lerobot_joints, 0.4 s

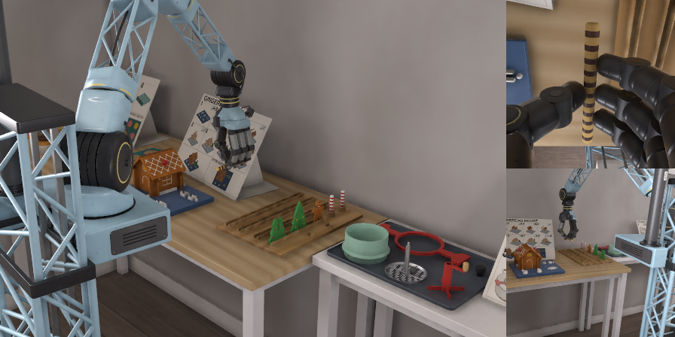R joints -41 39 -18 101 11 44 103, 658 305 179, 0 -6 -100, 11 -99 6, 6, tips 0 -16 175, 30 13 178, 0 13 178, -30 14 178. Torso joints 577. Camera -539 -1314 908, 58 73 -35, 79 -62 1
{"j1.pos": -41.5, "j2.pos": 38.5, "j3.pos": -17.8, "j4.pos": 100.5, "j5.pos": 11.0, "j6.pos": 44.3, "j7.pos": 103.0, "grip.pos": 4, "thumb_x.pos": 0.0, "thumb_y.pos": -16.2, "thumb_z.pos": 175.1, "index_x.pos": 30.3, "index_y.pos": 13.2, "index_z.pos": 177.7, "middle_x.pos": 0.0, "middle_y.pos": 13.3, "middle_z.pos": 178.0, "ring_x.pos": -30.3, "ring_y.pos": 13.7, "ring_z.pos": 177.8, "t1.pos": 576.9}

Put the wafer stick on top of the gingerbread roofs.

{"j1.pos": -49.3, "j2.pos": 39.8, "j3.pos": -17.5, "j4.pos": 96.7, "j5.pos": 11.0, "j6.pos": 47.3, "j7.pos": 112.0, "grip.pos": 0, "thumb_x.pos": 0.0, "thumb_y.pos": -9.0, "thumb_z.pos": 172.1, "index_x.pos": 30.3, "index_y.pos": 8.4, "index_z.pos": 176.2, "middle_x.pos": 0.0, "middle_y.pos": 8.4, "middle_z.pos": 176.2, "ring_x.pos": -30.3, "ring_y.pos": 9.7, "ring_z.pos": 175.8, "t1.pos": 576.4}
